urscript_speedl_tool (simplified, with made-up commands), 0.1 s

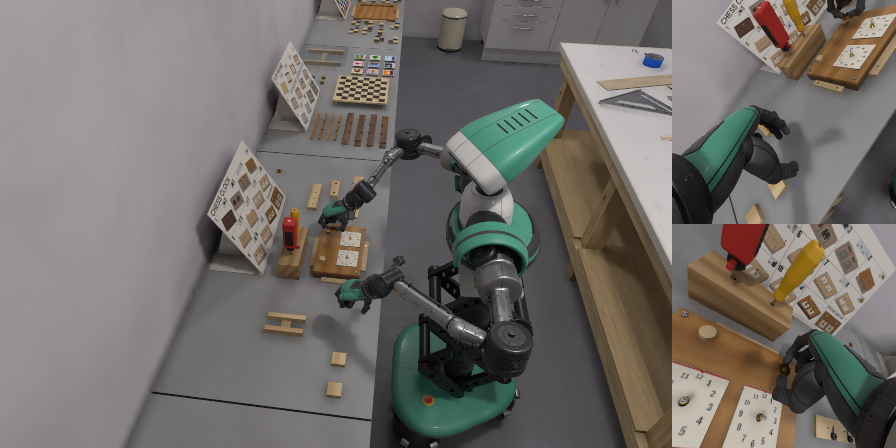R -6 1219 1284, -1 100 2, -96 -1 29, 8, tips 18 31 107, 18 62 108, 6 45 63, -10 42 56, -22 42 51. L 61 1161 898, 0 100 0, 84 0 -54, 44, tips 15 -17 124, 24 -77 125, 7 -77 125, -10 -40 66, -21 -39 59. Base. Camera 2155, 0 68 73, 100 -1 0

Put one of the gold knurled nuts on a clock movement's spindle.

right: speedl(in_tool([0.222, -0.151, 0.000, 0.01, 0.00, -0.58]), a=5)
right: rq_move(255)
right: set_thumb([0.000, 0.000, 0.000])
right: set_index([0.000, 0.000, 0.000])
right: set_middle([0.000, 0.000, 0.000])
right: set_ring([0.000, 0.000, 0.000])
right: set_little([0.000, 0.000, 0.000])
left: speedl(in_tool([0.000, 0.000, 0.000, 0.00, 0.00, 0.00]), a=5)
left: rq_move(137)
left: set_thumb([0.000, 0.000, 0.000])
left: set_index([0.000, 0.000, 0.000])
left: set_middle([0.000, 0.000, 0.000])
left: set_ring([0.000, 0.000, 0.000])
left: set_little([0.000, 0.000, 0.000])
set_base([0.000, 0.000, 0.00])
